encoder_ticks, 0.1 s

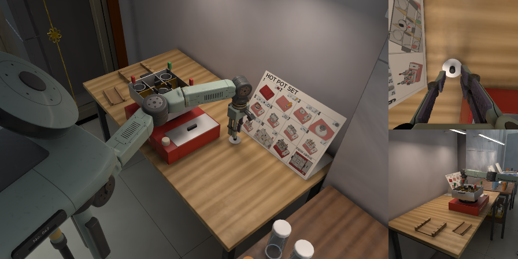R joints -9 99 95 50 80 92 64, 878 -182 69, -1 0 -100, -97 26 1, 32. Torso joints 608. Base. Camera -120 -620 1080, 61 40 -68, 55 -83 0
1941,3171,3129,2616,2959,3097,2781,32,608,0,0,2048

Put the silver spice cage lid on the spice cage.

1939,3165,3131,2622,2963,3085,2779,32,608,0,0,2048
